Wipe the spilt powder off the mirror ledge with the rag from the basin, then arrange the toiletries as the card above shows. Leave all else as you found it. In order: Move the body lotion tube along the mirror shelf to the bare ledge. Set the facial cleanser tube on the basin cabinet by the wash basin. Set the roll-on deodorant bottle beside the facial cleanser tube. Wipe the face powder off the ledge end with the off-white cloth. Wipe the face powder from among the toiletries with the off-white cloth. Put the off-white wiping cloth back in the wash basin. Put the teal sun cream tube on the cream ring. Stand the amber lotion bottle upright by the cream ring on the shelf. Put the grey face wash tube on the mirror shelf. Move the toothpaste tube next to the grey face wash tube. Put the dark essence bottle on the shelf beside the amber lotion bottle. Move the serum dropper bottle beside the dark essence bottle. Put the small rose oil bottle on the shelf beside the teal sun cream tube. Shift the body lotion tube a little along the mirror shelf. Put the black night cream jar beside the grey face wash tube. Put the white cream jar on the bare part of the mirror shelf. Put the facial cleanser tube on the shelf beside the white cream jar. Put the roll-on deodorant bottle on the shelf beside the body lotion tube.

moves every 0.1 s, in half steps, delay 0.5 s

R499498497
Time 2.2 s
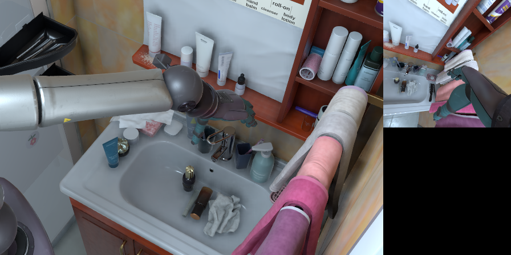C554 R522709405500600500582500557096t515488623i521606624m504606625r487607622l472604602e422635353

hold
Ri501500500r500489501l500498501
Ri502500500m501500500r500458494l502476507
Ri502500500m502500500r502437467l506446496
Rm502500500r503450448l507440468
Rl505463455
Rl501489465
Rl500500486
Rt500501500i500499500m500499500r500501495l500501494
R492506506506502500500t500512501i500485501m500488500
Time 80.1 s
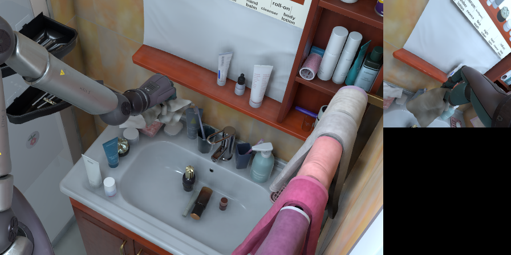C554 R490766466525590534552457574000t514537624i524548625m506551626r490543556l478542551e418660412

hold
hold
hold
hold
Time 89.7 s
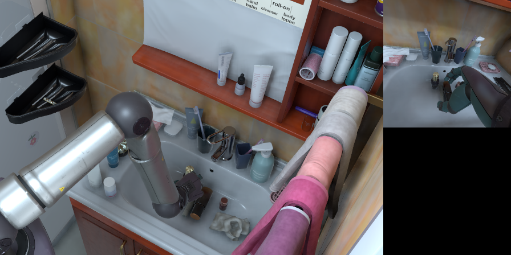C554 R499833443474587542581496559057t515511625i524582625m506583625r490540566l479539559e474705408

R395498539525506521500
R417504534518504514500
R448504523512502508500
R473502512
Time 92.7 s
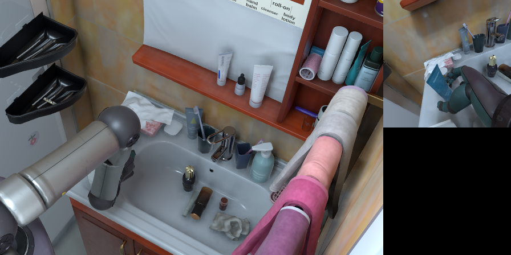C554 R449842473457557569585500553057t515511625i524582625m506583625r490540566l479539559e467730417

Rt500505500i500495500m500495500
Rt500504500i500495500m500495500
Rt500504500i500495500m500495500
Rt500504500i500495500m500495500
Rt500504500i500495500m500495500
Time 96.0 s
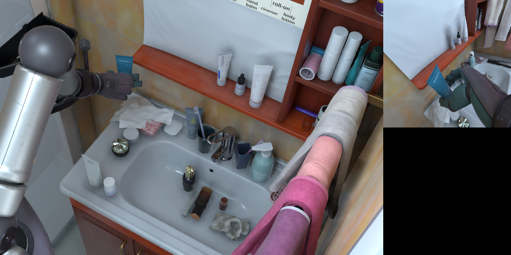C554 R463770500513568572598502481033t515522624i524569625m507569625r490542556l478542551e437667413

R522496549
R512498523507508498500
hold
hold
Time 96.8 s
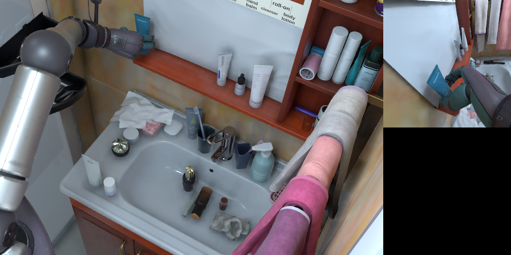C554 R474759524536560572590500456033t515522624i524569625m507569625r490542556l478542551e434681425

R513528525505510497500
R512530521
R507526511503506499500
R503520503
hold
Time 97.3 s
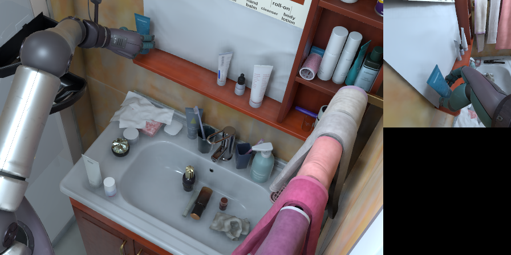C554 R474760525537559572589500455033t515522624i524569625m507569625r490542556l478542551e434684426

R499504497
hold
hold
hold
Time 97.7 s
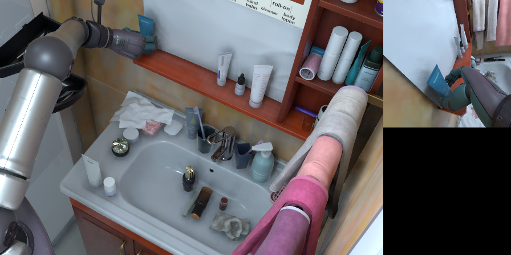C554 R476765528540558571587500451033t515522624i524569625m507569625r490542556l478542551e433691429

hold
R497500495
hold
hold
hold
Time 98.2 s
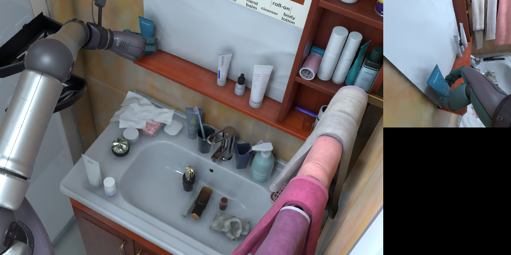C554 R476766529541557571587500450032t515522624i524570625m507569625r490542556l478542551e433691430

hold
R499500497t500505499i500498499m500498499
Rt499500500i500499500m500499500
Rt500498500i500502500m500502500
Rt500496500i500504500m500504500
Rt500492500i500510500m500510500r500499502l500499501
Rr500497503l501498505
Rt499496500i500505500m500505500r500499506l500499504
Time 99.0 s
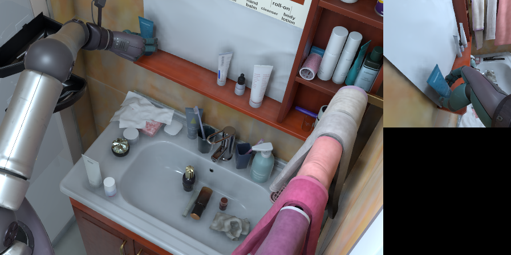C554 R476766528541557571587500450033t516522624i524570625m507570625r490542556l478542551e433691430

Rr500499504l501498504
Rr500500503l500499504
Rt500501500i500499500r500500502l501499504
Rr500500502
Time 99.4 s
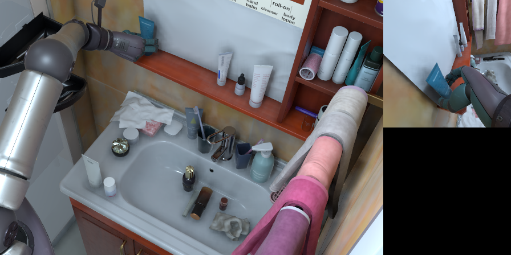C554 R476767529541557571587500450047t516516624i524577626m507577626r490541557l478541551e433692430

Rr500500502
Rr500500502l500500501
Rr500500502
hold
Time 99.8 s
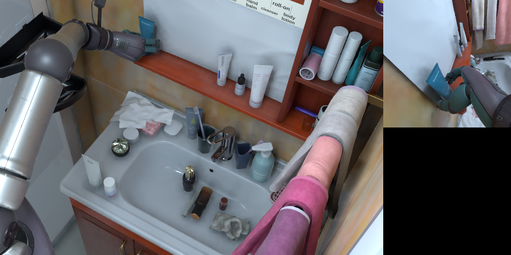C554 R476766529541557571587500450052t515513624i524580625m507580626r490540562l478539557e433692430

hold
hold
R499496496
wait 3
R494488485t500497500i500503500m499502500
R487480475
R483472463t500498500m500502500
R481474454499500502500
R491494444500502506500
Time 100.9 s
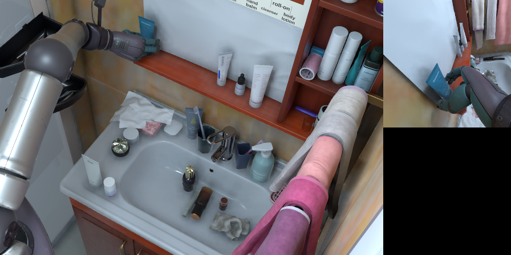C554 R476766528541557571587500450051t515514624i524579625m507580626r490540566l479539560e433691430

R505518432500502513500
R521546416500504521500
R532564401500504525500
R539578393499504529500
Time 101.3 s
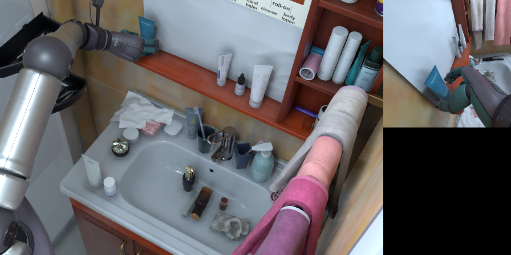C554 R474764525541557571587500451055t515512624i524582625m506582626r490540566l479539560e433686427

R542584390496504530500
R545588393492502531500
R549590396490500532500
R553592402488496532500
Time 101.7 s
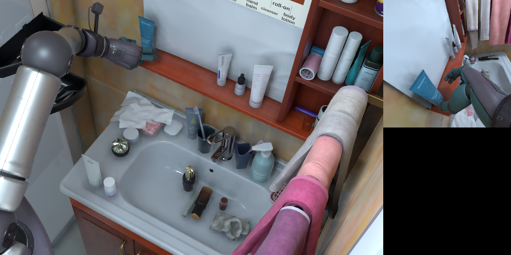C554 R475767515537560571586506449055t515512624i524582625m507582626r490540566l479539560e437680423

R557596403486494529500
R559598408484492529500
R561600410483490526500
R563602415481488525500
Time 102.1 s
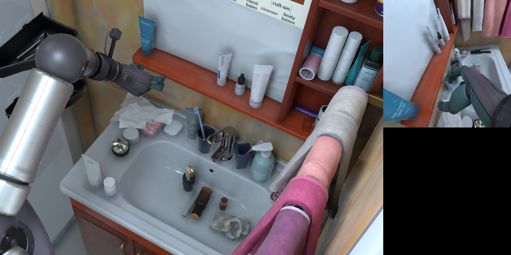C554 R482781499528567569583519448055t515512624i524582625m507582626r490540566l479539560e447678417

R564602420481486521500
R566604425477486518500
R568606427476484515500
R568608432475484513500
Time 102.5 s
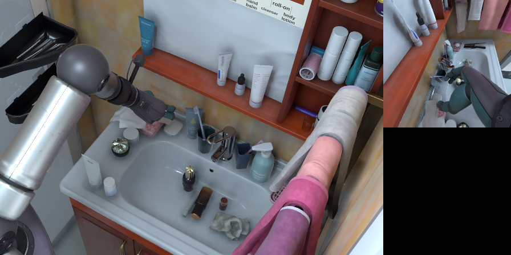C554 R490796484515575564581528448055t515512624i524582625m507582626r490540566l479539560e458681411

R568610434474482508500
R567612437473482506500
R564614439472482501500
R563614443473482498500
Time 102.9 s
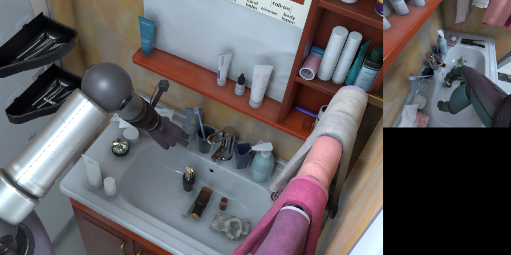C554 R500813472501583556581531451055t515512624i524582625m507582626r490540566l479539560e469690407

R560616444474482496500
R557616447475484492500
R551614452476486490500
R540600462480490489500
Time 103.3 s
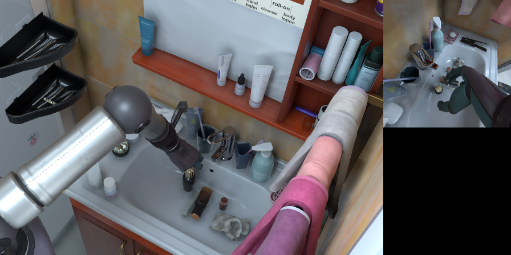C554 R511831462492590543584529454055t515512624i524582625m507582626r490540566l479539560e477705405

R525582475487492489500
R513552485
hold
R501508496
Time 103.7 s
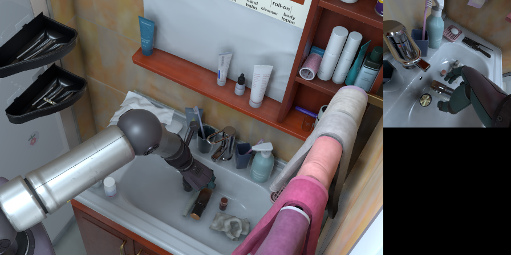C554 R520849453491595529589521459055t515512624i524582625m507582626r490540566l479539560e480723404

hold
hold
hold
hold
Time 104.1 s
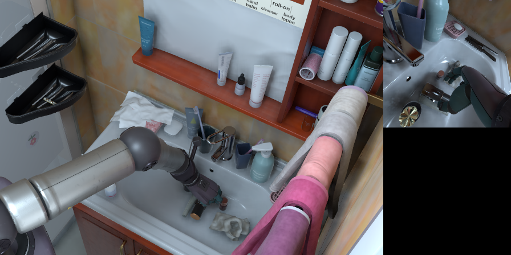C554 R525862449495598521591513462055t515512624i524582625m507582626r490540566l479539560e478734405

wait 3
R500500500
hold
hold
R499498497
hold
hold
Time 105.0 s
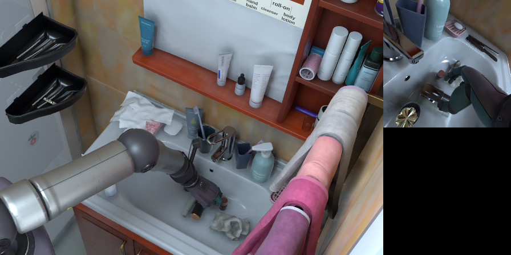C554 R525863449495598521591513462055t515512624i524582625m507582626r490540566l479539560e478734405

R499522502
R498546508
R494566511
R496566513500502500500
R496560511
R497552510
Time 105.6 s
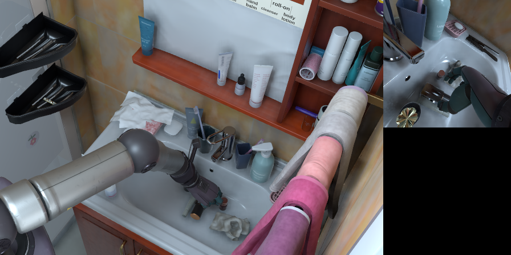C554 R525863449495598521591513462055t515512624i524582625m507582626r490540566l479539560e478735405

R497536503
hold
hold
hold
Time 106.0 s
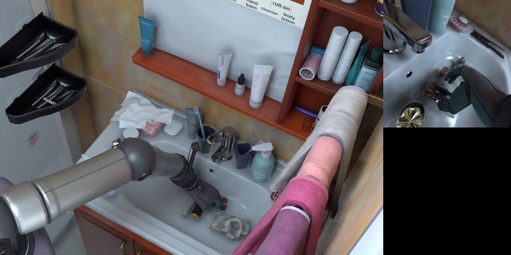C554 R524872451495598521591513461055t515512624i524582625m507582626r490540566l479539560e474748404

hold
Rt500506500i500495500m500495500
hold
Ri500495500m500495500
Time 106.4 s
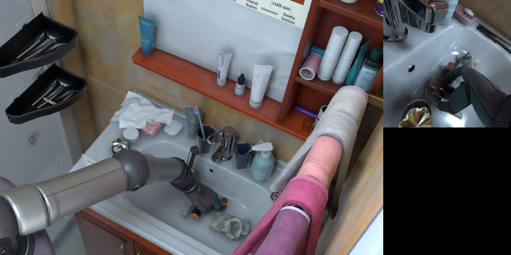C554 R524878452495598521591513461055t515512624i524582625m507582626r490540566l479539560e472754404

Rt500504500i500495500m500494500
Rt500504500i500495500m500495500
Ri500494500m500494500
Rt500499500i500494500m500499500
Rt500504499i499498499m500498499
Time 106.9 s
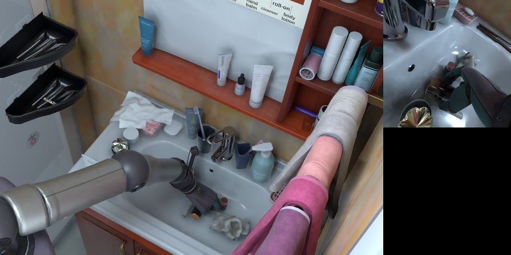C554 R524878452495598521591513461046t515517624i524578626m506578626r490540566l479539560e472754404

Rt501514498i499496499m500494498r500501498l500500498
Rt502523495i499492498m499490497r500500497l501500497
R499496497t502524494i499489497m499489496r500500497
R499486497502500501500t502523494i499488497m499487496r500500497l501501497
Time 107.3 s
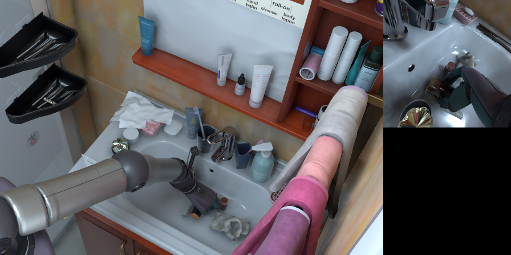C554 R524878452495598521591513461039t515519625i524573626m507573626r490540566l479539560e472754404

R499472497506502500500r500500497e510460509
R497456495515506501500r500500497l500500498e520434509
R494446492522510503500m500488496r500500497l500500498
R487434487532514506500
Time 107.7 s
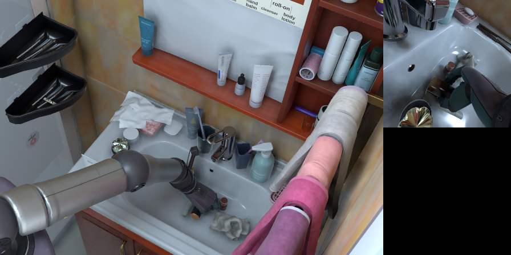C554 R524878452495598521591513461036t515521624i524572625m506572625r490540564l479539557e472754404

R482426484539516510500t501523494r500501497l500501498
R476418482544518514500
R474416483544520521500
R472416483543520524500r499501499l500501499
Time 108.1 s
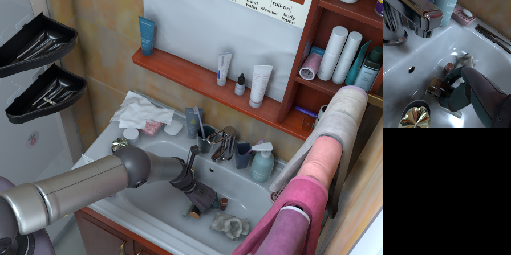C554 R524874453495597525591515460036t515521624i524572625m506572625r490540560l479540555e474746405

R471416484539520529500
R472416489538520531500
R473416493535520535500r500501499
R472416495533520536500
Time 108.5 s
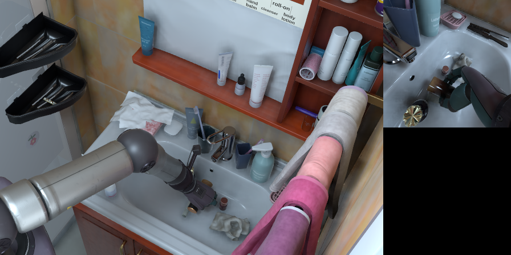C554 R521863452494589545586527457036t515521624i524572625m506572625r490541557l479540552e478729405

R472416497530520537500
R471418499527520538500
R473418500525520540500
R474418502522520543500
